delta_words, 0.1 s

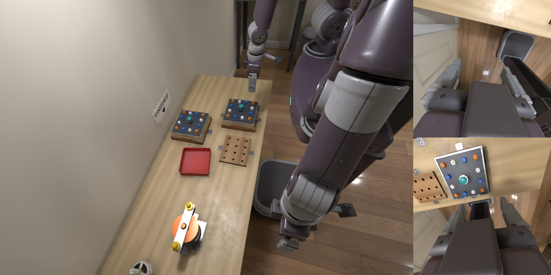R 136 609 729, -1 100 0, 30 0 95, 80. L 128 555 122, -1 100 -1, 28 1 96, 94. Base. Camera 800, -10 80 59, 99 12 0

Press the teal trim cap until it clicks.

done
